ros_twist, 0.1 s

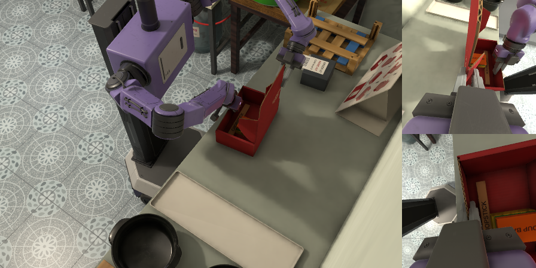R 367 18 42, 2 41 -91, 100 -3 1, 7. L 525 90 191, -8 -78 -62, -99 11 0, 17. Base. Camera 778 -924 1387, -29 48 -83, 89 45 -6

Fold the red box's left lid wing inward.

right_twist: {linear: {x: 0.000, y: 0.000, z: 0.000}, angular: {x: 0.00, y: 0.00, z: 0.00}}
right_gripper: {position: 0.000}
left_twist: {linear: {x: 0.000, y: 0.000, z: 0.000}, angular: {x: -0.02, y: 0.03, z: -0.01}}
left_gripper: {position: 0.009}
cmd_vel: {linear: {x: 0.000, y: 0.000}, angular: {z: 0.00}}
